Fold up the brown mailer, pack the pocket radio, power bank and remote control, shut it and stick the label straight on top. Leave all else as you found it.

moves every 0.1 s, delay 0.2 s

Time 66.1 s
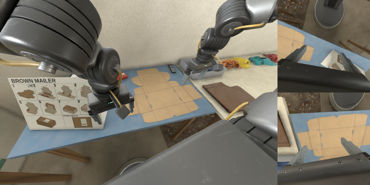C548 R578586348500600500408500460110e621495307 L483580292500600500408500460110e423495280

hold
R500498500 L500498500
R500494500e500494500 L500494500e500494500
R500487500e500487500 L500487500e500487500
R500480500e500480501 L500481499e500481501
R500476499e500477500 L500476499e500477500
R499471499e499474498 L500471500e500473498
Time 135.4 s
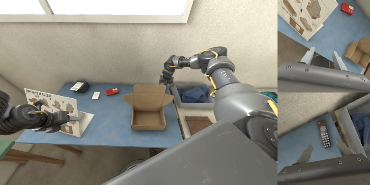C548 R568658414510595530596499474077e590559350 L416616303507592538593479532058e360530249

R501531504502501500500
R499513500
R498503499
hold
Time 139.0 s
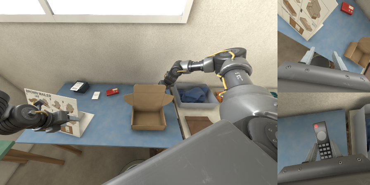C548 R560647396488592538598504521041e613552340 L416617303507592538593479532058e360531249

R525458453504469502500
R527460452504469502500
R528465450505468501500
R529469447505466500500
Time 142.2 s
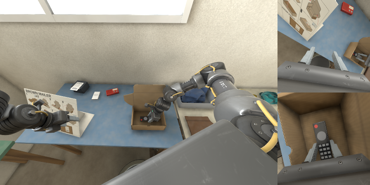C548 R525675335466594500500500600041e598573345 L416616303507592538593479532058e361530249

R501503500
hold
hold
hold
hold
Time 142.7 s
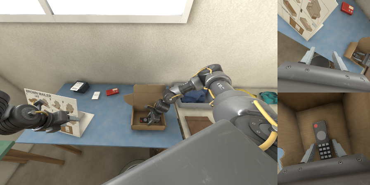C548 R525678335466594500500501600056e598574345 L416616303507592538593479532058e360531249

hold
hold
R499499500
hold
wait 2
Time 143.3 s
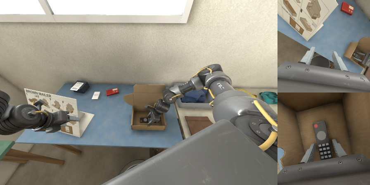C548 R525677335466594500500500600056e598574345 L416616303507592538593479532058e360531249

R501478500 L518500508
R501455500 L536500515
R502440501 L548499520
R507443500500501501500e516460498 L546499519
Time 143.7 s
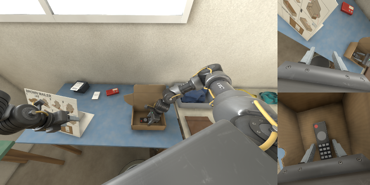C548 R525672335466594500500500600056e600569345 L420616305508592539593479532058e366529257

R523452497499505502500 L530500512
R540461494498509503500 L512500504
R554471492498512504500
R560475492497514505500
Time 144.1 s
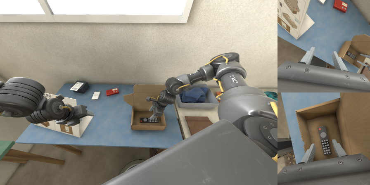C548 R530651334464593501504501600056e612556339 L434617310507592538593480532058e375528269

R562479492497516506500
R562480494496518506500
R562481494496520505500
R561480495495522504503
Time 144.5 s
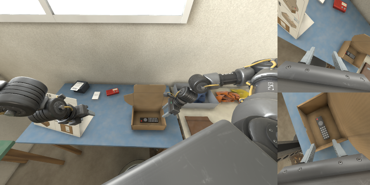C548 R553642332458591505524505597056e641555312 L434616311507592538593479532058e375528270

R561480494494526504500e531514414
R563480496493529504500e521516419 L499500500
R564481496493532503500e513512425
R564481497493534502500e506506437
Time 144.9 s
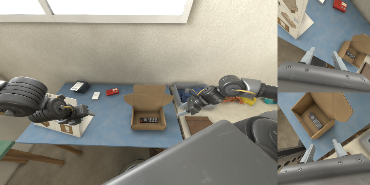C548 R578633330455588513553514584059e655559277 L434616311507592538593479532058e376528270

R565482497493535500500e502503447
R565481497494535499500e500494455
R565481496495533498500e499482461
R566480495496531497500e498475466
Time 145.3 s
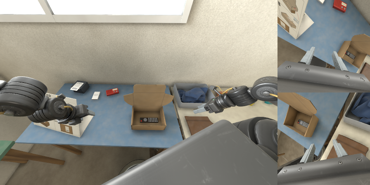C548 R603626328461589524583523551059e656561254 L434616311507592538593479532058e375528270

R566480495496530497500e498469472
R562481496497527497500e497472478
R541487498498517498500e498483489
R518494500
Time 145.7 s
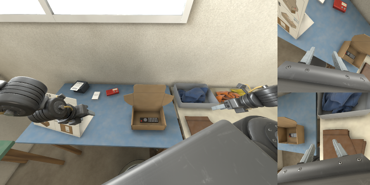C548 R629618326476591533597522510059e655550242 L434616311507592538593479532058e375528270

R502499501500501499500
hold
hold
B500500498
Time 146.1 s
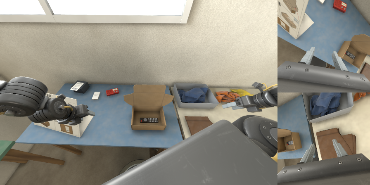C548 R636616326480592534598521500059e655549241 L434616311507592538593479532058e375528270

B500500491
B500500481
B500500470
R502500499 B500500461
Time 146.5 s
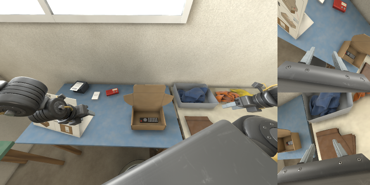C548 R636616326481592534598520500059e656549240 L434616311507592538593479532058e376528271

B500500451
R501500499500501500500 L501500500 B500500443
R500500499 B500500436
B500500430
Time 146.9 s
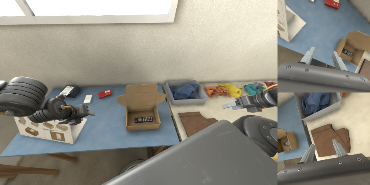C548 R636616325481592534598520500059e655549241 L434616311507592538593479532058e375528270

R501500499 B500500423
L501499500 B500500419
L501499500 B500500417
B500500415
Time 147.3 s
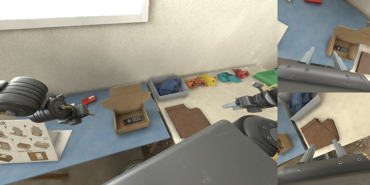C548 R637616325481592534598520499059e656549236 L435617311507592538593479532058e377528274

B500500414
B500500414
B500500416
B500500418
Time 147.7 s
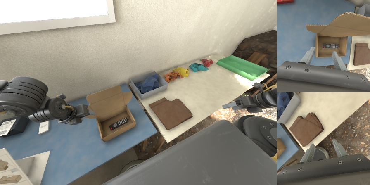C548 R637616325481592534598520499059e656549236 L435616311507592538593479532058e377528274

B499500424
B499500429
B500500436
B500500444
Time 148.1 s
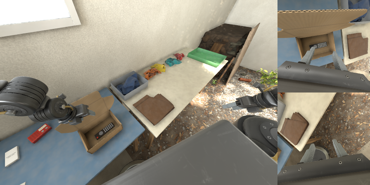C548 R636616325481592534598520499059e655549241 L435616311507592538593479532058e376528270

R499500501 B500500452
R498500501 B500500460
L499500499 B500500470
B500500481
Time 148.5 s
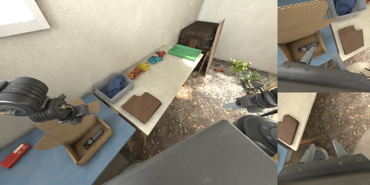C548 R636616325481592534598520499059e655549239 L435616311507592538593479532058e376528272

R499499501 B500500491
L498500499
hold
hold
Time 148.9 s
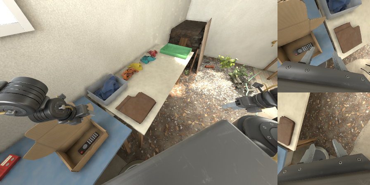C548 R636616326481592534598521499059e655549241 L434616311507592538593480532058e375528270

hold
L487494478494497490507
L473488457488494480512
L460487445486493477500
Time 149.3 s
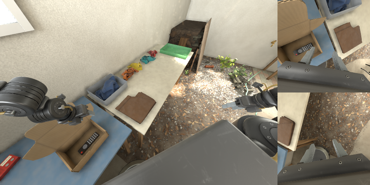C548 R636616326481592534598520499059e655549241 L434616310508592538592479532058e372528266

L455492445487493480516
L453497448488494485500e466516411
L454501453489494489511e478517420
L452504456491494493500e488516428
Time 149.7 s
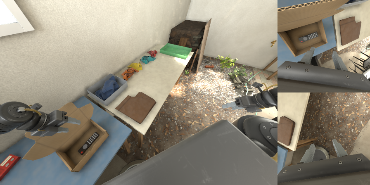C548 R636615326481592534598520499059e656549242 L420612290531592524580461546073e353535231

L449508456492494496503
L445511456493495498500
L443513457493495499503
L443515460494494502500
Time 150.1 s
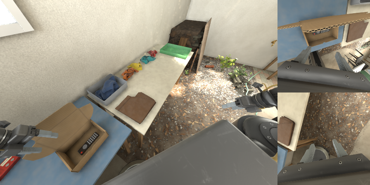C548 R636616326481592534598521499059e655549241 L399614272538591516573460556080e348542203

L444517462495494504503
L445519463496494506500
L443520463496494507503
L441522464497494508500
